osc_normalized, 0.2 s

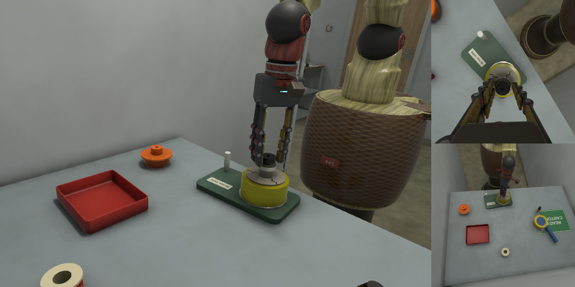R 562 14 127, 0 0 -100, -88 48 0, 44. Base. Camera 1083 379 396, -64 -67 -37, -74 67 6

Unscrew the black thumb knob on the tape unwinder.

[0.000, 0.000, 0.000, 0.000, 0.005, -0.640, 0.64, 0.000, 0.000, 0.000]
